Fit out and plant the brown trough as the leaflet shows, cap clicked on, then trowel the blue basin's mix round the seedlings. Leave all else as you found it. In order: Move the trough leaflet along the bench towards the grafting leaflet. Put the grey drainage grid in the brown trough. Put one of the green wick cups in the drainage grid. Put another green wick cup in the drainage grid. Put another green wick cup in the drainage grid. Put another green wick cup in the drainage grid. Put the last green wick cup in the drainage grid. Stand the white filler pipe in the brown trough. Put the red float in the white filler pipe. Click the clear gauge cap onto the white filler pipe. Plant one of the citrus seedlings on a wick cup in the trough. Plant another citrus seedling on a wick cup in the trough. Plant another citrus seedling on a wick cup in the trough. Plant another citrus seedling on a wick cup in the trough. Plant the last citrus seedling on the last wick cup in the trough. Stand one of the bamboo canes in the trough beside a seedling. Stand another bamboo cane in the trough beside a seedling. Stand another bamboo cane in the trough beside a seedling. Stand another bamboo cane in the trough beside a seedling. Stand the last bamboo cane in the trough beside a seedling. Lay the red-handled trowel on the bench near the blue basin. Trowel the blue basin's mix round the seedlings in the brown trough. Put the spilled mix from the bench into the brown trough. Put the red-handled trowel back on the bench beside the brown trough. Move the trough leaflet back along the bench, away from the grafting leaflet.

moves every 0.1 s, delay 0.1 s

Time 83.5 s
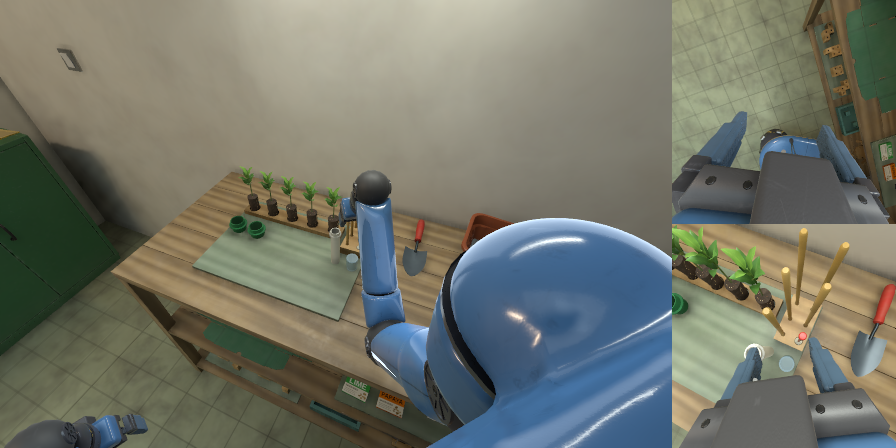C543 R508635404490585551598499521064e525643319 L386678284484597520579500562094e441654215

R447508509495496501500
R452517510492494499500
R458528512490492497500
R466536512488491496500
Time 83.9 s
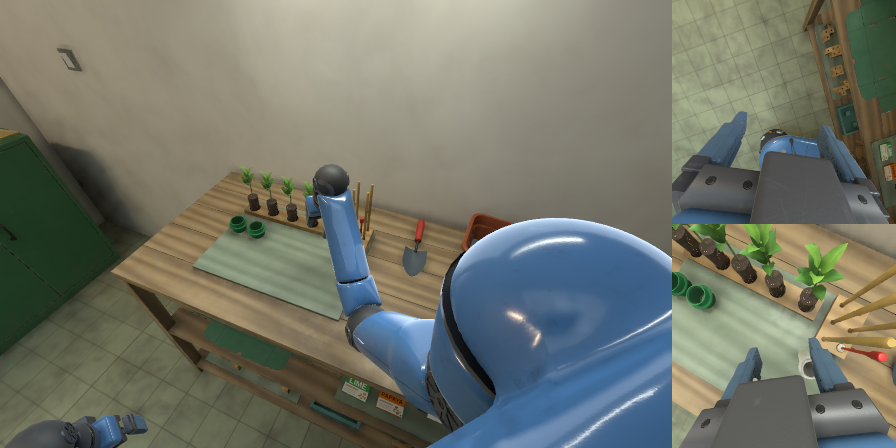C543 R486641409487590541596501528064e515638324 L386678284484597520579500562094e442654215

R473541512487491495500
R483533509489493496500
R493516504495496498500
hold
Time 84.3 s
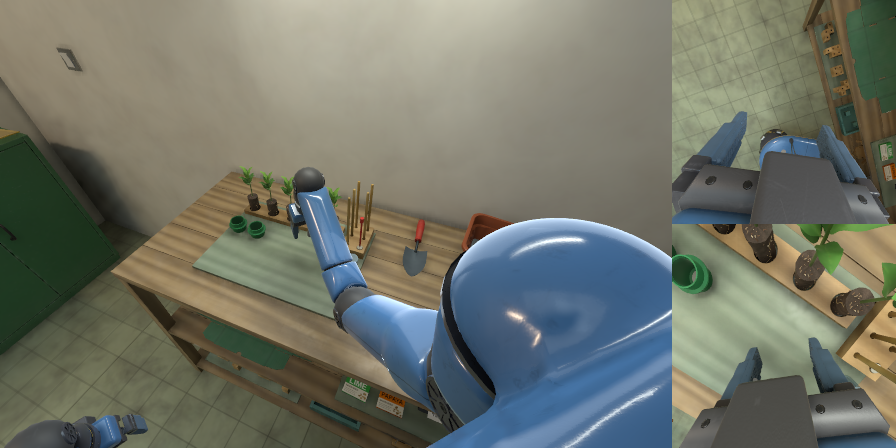C543 R475656413490597524592500538064e509631330 L386678283484597520579500562094e442654214

hold
hold
hold
hold
